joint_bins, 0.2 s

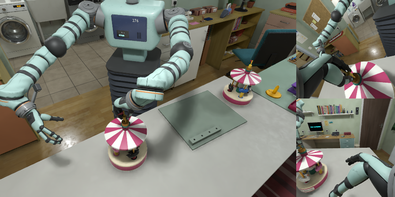R joints 75 25 -43 17 139 -80 1, 649 -120 195, -34 63 -69, 89 45 -3, 81, tips 13 -11 103, 18 89 104, 3 90 106. L joints 80 29 -48 38 142 -111 -39, 582 109 245, -8 -2 -100, 17 99 -3, 8, tips 13 -29 104, 21 -49 106, 5 -49 105. Torso joints 321. Base. Camera 1002 263 711, -75 -12 -65, -18 98 2

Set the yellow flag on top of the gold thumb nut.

128 128 128 129 128 128 128 253 128 128 128 128 128 128 128 128 128 127 126 129 124 128 127 125 0 128 128 128 127 129 128 128 128 128 128 128 128 128
